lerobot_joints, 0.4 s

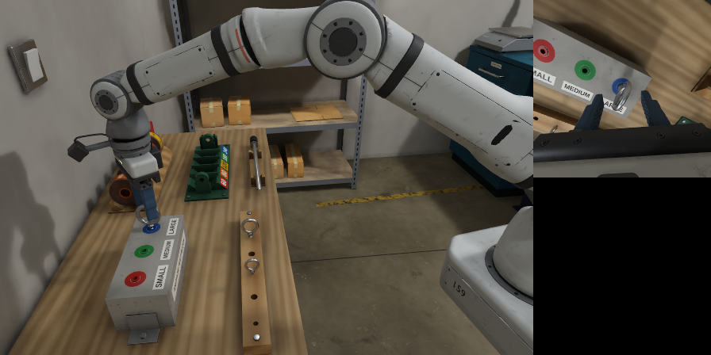R joints 27 53 57 0 69 -49, 687 -321 135, 1 0 -100, 37 -93 0, 54. Torso joints 532. Base. Camera 588 312 535, -20 -84 -50, -97 25 -4
{"j1.pos": 27.2, "j2.pos": 53.3, "j3.pos": 57.1, "j4.pos": 0.4, "j5.pos": 69.2, "j6.pos": -49.0, "grip.pos": 49, "t1.pos": 532.3, "forward.pos": 0.0, "left.pos": 0.0, "turn_left.pos": 0.0}

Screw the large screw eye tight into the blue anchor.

{"j1.pos": 27.2, "j2.pos": 53.5, "j3.pos": 56.5, "j4.pos": 0.2, "j5.pos": 70.0, "j6.pos": -101.6, "grip.pos": 49, "t1.pos": 532.3, "forward.pos": 0.2, "left.pos": 0.0, "turn_left.pos": 0.0}
